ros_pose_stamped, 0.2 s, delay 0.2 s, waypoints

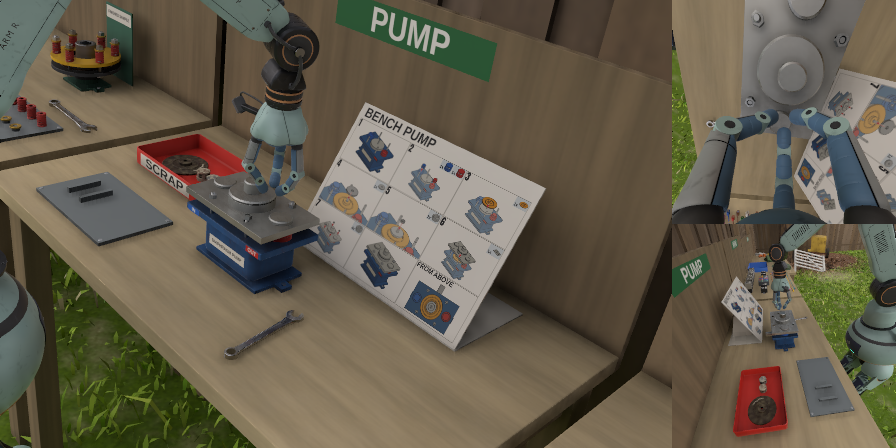R 450 -134 184, 1 6 -100, 95 -31 -1, 16, tips 0 -16 147, 14 8 147, -14 8 146. Base. Camera -324 -1022 758, 64 60 -48, 73 -68 12
pose: {position: {x: 0.4502, y: -0.1340, z: 0.1842}, orientation: {x: -0.810, y: -0.586, z: -0.021, w: 0.021}}
gripper: {position: 0.0157}
thumb: {thumb_x: 0.0000, thumb_y: -0.0160, thumb_z: 0.1467}
index: {index_x: 0.0136, index_y: 0.0080, index_z: 0.1468}
middle: {middle_x: -0.0137, middle_y: 0.0079, middle_z: 0.1463}
base: {forward: 0.0000, left: 0.0000, turn_left: 0.000}

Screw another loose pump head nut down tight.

pose: {position: {x: 0.4364, y: -0.1339, z: 0.1835}, orientation: {x: -0.665, y: -0.747, z: -0.026, w: 0.012}}
gripper: {position: 0.0155}
thumb: {thumb_x: 0.0000, thumb_y: -0.0152, thumb_z: 0.1461}
index: {index_x: 0.0132, index_y: 0.0080, index_z: 0.1465}
middle: {middle_x: -0.0140, middle_y: 0.0080, middle_z: 0.1464}
base: {forward: -0.0006, left: 0.0004, turn_left: 0.000}
